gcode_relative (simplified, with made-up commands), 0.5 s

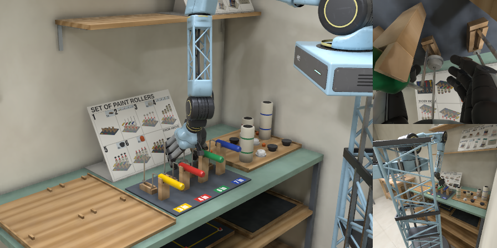R 506 -363 73, 19 -47 -86, 93 37 0, 67, tips 0 -46 175, 30 44 178, 0 44 178, -30 44 178. Base. Camera 507 1262 750, 0 -95 -32, -100 0 1

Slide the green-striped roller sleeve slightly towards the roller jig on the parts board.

G91 G1 X-0.8 Y0.7 Z66.9 A0.8 B0.2 C0.1 S68.3
